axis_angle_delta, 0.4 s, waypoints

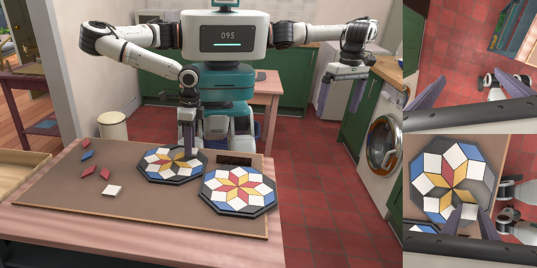R 362 -153 43, 0 -1 -100, -97 26 0, 41. L 350 360 166, 0 0 -100, 20 -98 0, 128. Base. Camera 1180 -199 545, -88 9 -48, 10 100 1

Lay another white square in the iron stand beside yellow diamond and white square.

right position: 0.1 -0.1 -0.3; rotation: 0.81 -0.58 0.10 0.1; gripper: 3.6
left position: 0.0 0.0 0.0
base: 0.0 0.0 0.0
